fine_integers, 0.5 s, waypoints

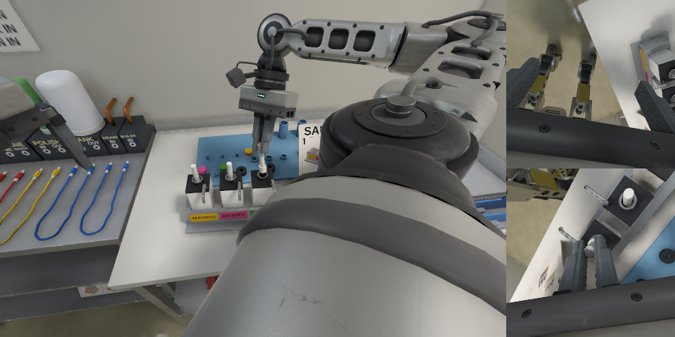R 240 -389 242, -8 40 -91, 98 -13 -14, 11. L 396 -78 335, 0 0 -100, 0 -100 0, 110. Base. Head -61 46. Camera 80 -70 539, 34 -61 -72, -87 -49 0
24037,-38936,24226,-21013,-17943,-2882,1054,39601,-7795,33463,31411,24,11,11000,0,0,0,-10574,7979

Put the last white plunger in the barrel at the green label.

24166,-38976,23100,-21058,-17929,-2882,0,39611,-7786,33460,31409,25,9,11000,-3,-2,0,-10567,7977
